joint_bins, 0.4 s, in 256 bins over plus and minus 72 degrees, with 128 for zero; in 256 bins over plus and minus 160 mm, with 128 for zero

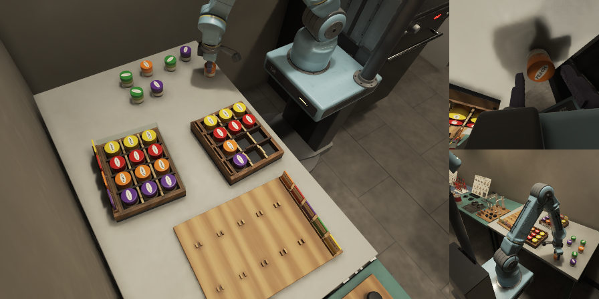R joints 11 33 -11 130 13 22 -2, 423 -129 56, 0 0 -100, -67 -74 0, 55. Torso joints 531. Base. Camera 914 581 861, -36 -41 -84, -83 55 9

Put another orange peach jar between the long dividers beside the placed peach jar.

130 129 129 128 129 126 127 194 128 128 128 128
